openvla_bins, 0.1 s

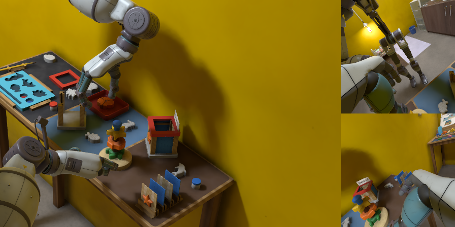R -206 136 1612, 20 7 98, 94 28 -21, 51, tips 22 9 154, 21 107 155, 8 54 93. L -206 -49 1643, -9 81 59, 82 -27 50, 60, tips 21 -18 153, 34 -98 155, 9 -98 154. Base. Camera 1166, 10 -81 -58

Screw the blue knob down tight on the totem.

128 128 128 128 128 128 111 128 128 128 128 128 128 128 128 128 123 124 125 129 119 121 128 128 128 128 128 128 128 128 128 128 128 128 128
